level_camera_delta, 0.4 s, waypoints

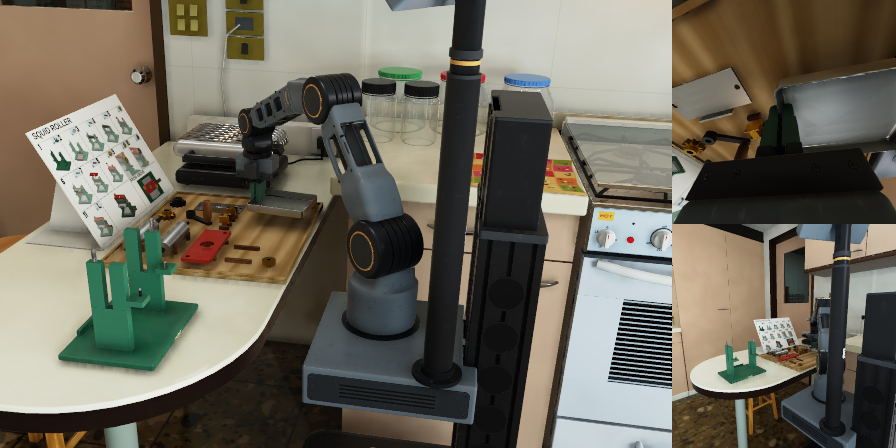R -182 609 1670, 0 100 0, 96 0 -27, 2. Base. Camera 1436, 1 38 93, 100 -2 0

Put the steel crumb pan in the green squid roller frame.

R509494415500553499498 B500500500
